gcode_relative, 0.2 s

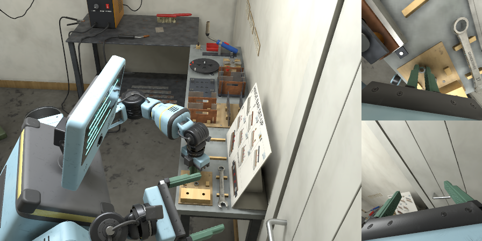R 413 -342 1260, 99 8 -7, 5 -96 -29, 110. L 571 102 840, 0 -1 -100, 37 -93 1, 16. Base. Camera 212 -747 1827, 26 75 -61, 95 -32 1

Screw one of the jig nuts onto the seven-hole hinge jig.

T2 G91 G1 X-0.1 Y-0.4 Z-0.2 A0.2 B0.1 C-0.2 S0.0
